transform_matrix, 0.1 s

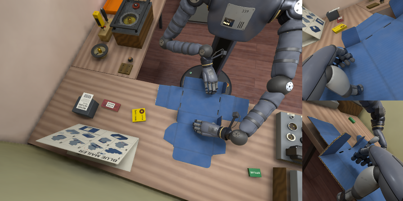R 367 23 64, 18 15 -97, 76 60 24, 84, tips 19 -8 123, 21 92 126, 4 91 125, -12 92 122, -28 92 108. L 597 56 26, -27 -28 -92, -24 95 -22, 59, tips 14 -10 124, 21 -84 125, 4 -84 126, -12 -85 122, -28 -86 109. Base. Camera 886 -24 929, -30 -27 -91, -44 89 -11
right matrix: -0.618 0.764 0.184 0.367 0.786 0.599 0.155 0.023 0.008 0.240 -0.971 0.064; gripper: 0.084; thumb: 0.019 -0.008 0.123; index: 0.021 0.092 0.126; middle: 0.004 0.091 0.125; ring: -0.012 0.092 0.122; little: -0.028 0.092 0.108
left matrix: -0.932 -0.241 -0.271 0.597 -0.163 0.946 -0.282 0.056 0.324 -0.219 -0.920 0.026; gripper: 0.059; thumb: 0.014 -0.010 0.124; index: 0.021 -0.084 0.125; middle: 0.004 -0.084 0.126; ring: -0.012 -0.085 0.122; little: -0.028 -0.086 0.109
base: 0.000 0.000 0.000

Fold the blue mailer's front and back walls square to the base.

right matrix: -0.569 0.800 0.188 0.402 0.822 0.553 0.136 0.026 0.005 0.232 -0.973 0.070; gripper: 0.069; thumb: 0.013 0.006 0.125; little: -0.027 0.093 0.108
left matrix: -0.931 -0.240 -0.277 0.595 -0.152 0.940 -0.304 0.057 0.333 -0.241 -0.912 0.005; gripper: 0.065; thumb: 0.003 -0.004 0.123; ring: -0.012 -0.084 0.122
